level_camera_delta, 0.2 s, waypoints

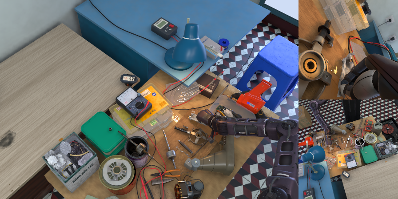R 301 1222 682, 15 94 31, -73 -10 67, 0, tips 11 38 102, 17 45 106, 3 46 104, -10 40 102, -24 42 92. Camera 1244, 3 84 55, 100 -4 0

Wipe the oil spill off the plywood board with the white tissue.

R502500496500500500501t503509496i500492497m500498499r500500500l500500500
